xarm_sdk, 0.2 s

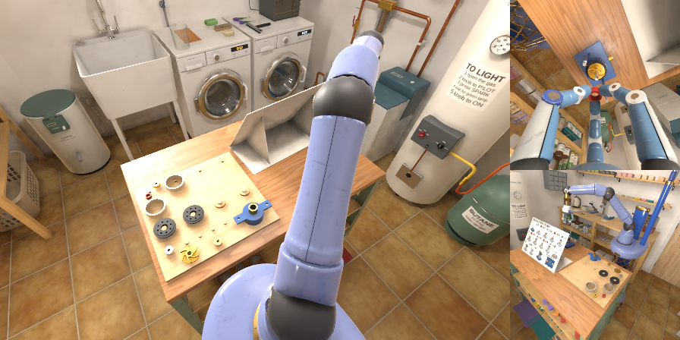R 435 -433 241, 0 1 -100, 56 -83 -1, 16, tips 0 -15 146, 14 8 146, -14 8 146. Base. Head -29 49. Camera 9 113 754, 58 -32 -75, -48 -88 0
arm.set_servo_cartesian([435.2, -432.6, 241.0, -179.5, -0.7, 34.0])
arm.set_gripper_position(94)
arm.move_thumb(0.0, -15.0, 145.9)
arm.move_index(13.7, 7.9, 146.0)
arm.move_middle(-14.4, 8.3, 145.8)
base.move(0.0, 0.0, 0.0)
head.move(-28.6, 48.6)

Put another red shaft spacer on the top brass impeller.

arm.set_servo_cartesian([430.0, -447.7, 243.8, -180.2, -0.4, 32.3])
arm.set_gripper_position(5)
arm.move_thumb(0.0, -9.4, 143.3)
arm.move_index(6.1, 4.1, 142.5)
arm.move_middle(-7.3, 4.4, 142.1)
base.move(0.1, 0.0, 0.0)
